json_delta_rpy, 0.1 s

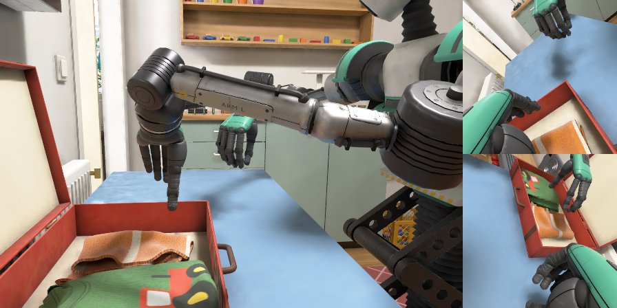R 441 -121 140, -1 0 -100, 64 77 0, 23, tips 15 28 124, 21 65 125, 4 65 125, -13 66 121, -28 68 109. L 606 130 144, 1 -14 -99, -1 99 -14, 96, tips 15 12 123, 21 -102 125, 4 -106 125, -12 -107 122, -27 -101 104. Base. Camera 590 729 304, -14 -98 -17, -99 14 1

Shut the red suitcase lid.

{"right": {"grip": 0.23}, "left": {"position": {"x": 3.5, "y": 1.5, "z": 4.2}, "rotation": {"roll": 1.1, "pitch": -0.1, "yaw": 0.0}}}
